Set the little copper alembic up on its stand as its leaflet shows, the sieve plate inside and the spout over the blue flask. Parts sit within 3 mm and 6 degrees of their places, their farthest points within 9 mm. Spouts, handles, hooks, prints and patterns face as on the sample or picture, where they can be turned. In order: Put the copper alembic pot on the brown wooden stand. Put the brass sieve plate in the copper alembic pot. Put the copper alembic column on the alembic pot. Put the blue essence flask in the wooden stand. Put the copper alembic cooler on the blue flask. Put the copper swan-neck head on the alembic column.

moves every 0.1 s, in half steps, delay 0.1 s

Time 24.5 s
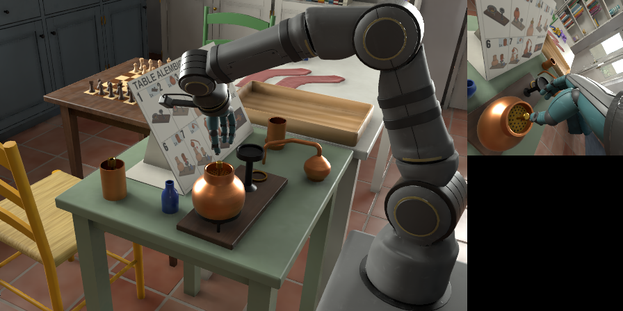C529 R500613471509600498538498593045t513510605i520568606m505568606e556541416

R565496632503512509500t500482498i500515499m500518499
R565502635503514509500i500511499m500513499
R565508635505514510500i500506499
R565512635505516510500i500504499m500503500
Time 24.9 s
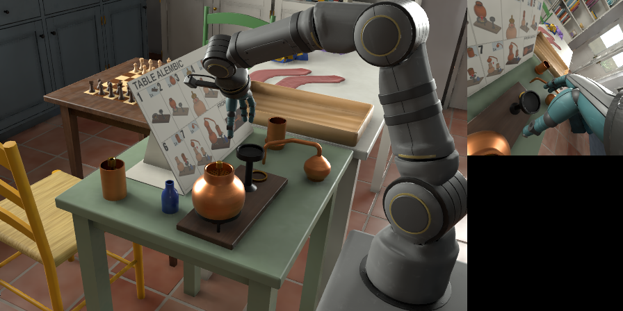C529 R510613491504600499544499590081t513491603i520587605m505588605e558541421

R567516633507516512500
R565518635507516512500
R564520634507516512500
R564522634507516512500
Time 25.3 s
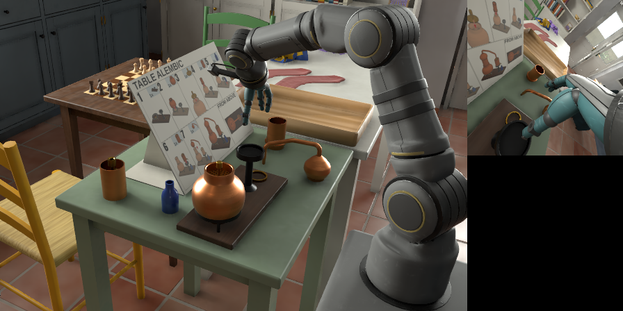C529 R519615513497600502552499585081t512489603i520590604m505590605e558545429

R565528632508516510500
R563532631508514510500e506560580
R562538630508514510500
R560544629508514510500
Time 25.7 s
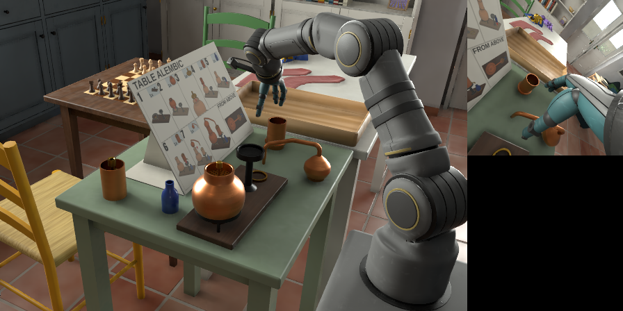C529 R529619534492600506559500581081t512489603i520590604m505590605e557553441

R556556624508514510500
R549564617507512507500
R536572592506510506500
R523568565504506505500
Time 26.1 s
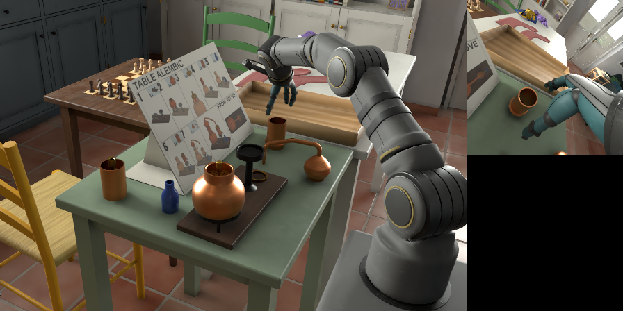C529 R538628554488599510565500576081t512489603i520590604m505590605e558567454

R512550534
R505526515503502502500
R500510504
hold
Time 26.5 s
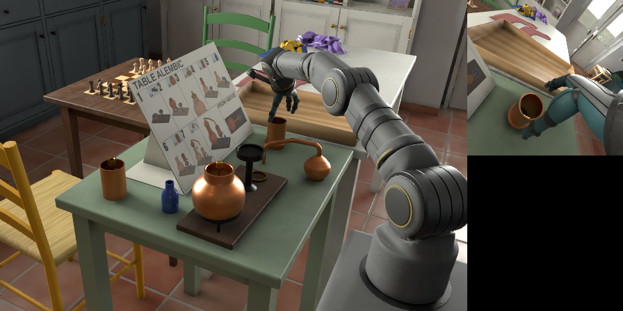C529 R540636560487598511567500575081t512489603i520590604m505590605e558579460

hold
hold
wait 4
R493518500t500511501i500494501m500494500
R489538502498498499500t500516501i500489501m500488500
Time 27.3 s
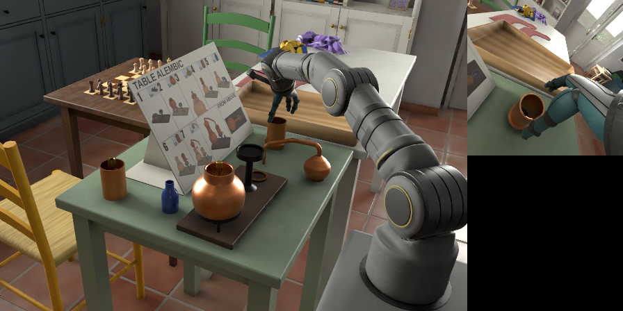C529 R540636560487598512567500575081t512489603i520590604m505590605e558579460

R488552504t500515501i500488501m500487500
R491550503t500512500i500488500m500488500
R493534503t500506500i500489500m500489500
R497518501t500505500i500496500m500495500
